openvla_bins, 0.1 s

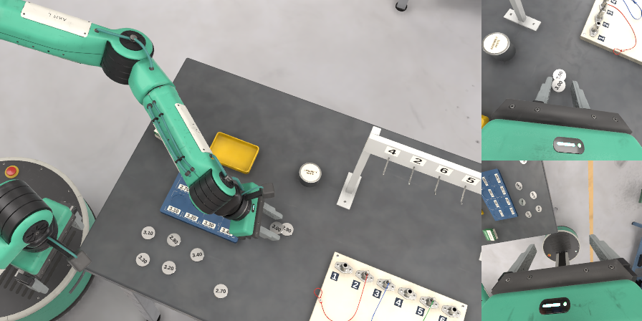R -310 161 999, -1 43 90, -39 83 -39, 110. L 75 146 1303, 64 40 66, -15 90 -41, 39. Camera 1272, 0 -43 -90

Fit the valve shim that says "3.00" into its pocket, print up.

128 128 128 128 128 128 255 130 127 130 128 128 128 90
